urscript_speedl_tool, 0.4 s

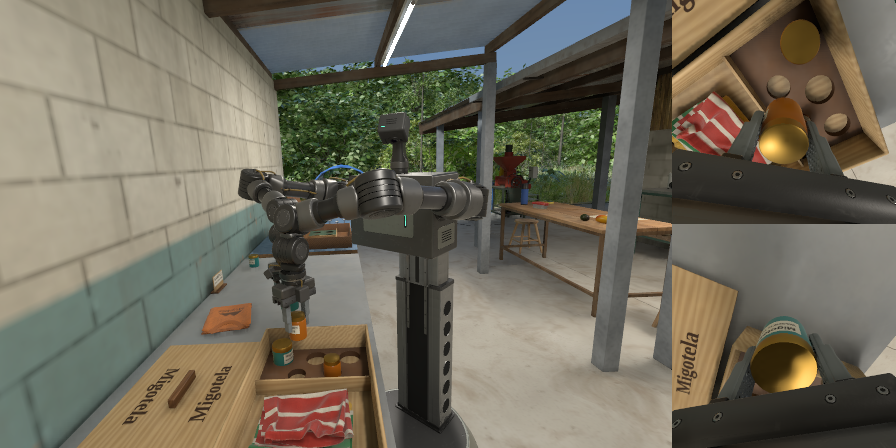R -178 425 980, 0 100 1, 82 0 57, 59. L -128 424 794, 0 100 0, 71 0 71, 47. Base. Camera 602, -1 19 98, 100 5 0

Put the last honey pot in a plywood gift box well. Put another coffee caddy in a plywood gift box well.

speedl(in_tool([0.000, 0.000, 0.000, 0.00, 0.00, 0.00]), a=5) # right
rq_move(142) # right
speedl(in_tool([0.007, -0.016, 0.055, 0.00, 0.00, 0.00]), a=5) # left
rq_move(168) # left
set_base([0.000, 0.000, 0.000])
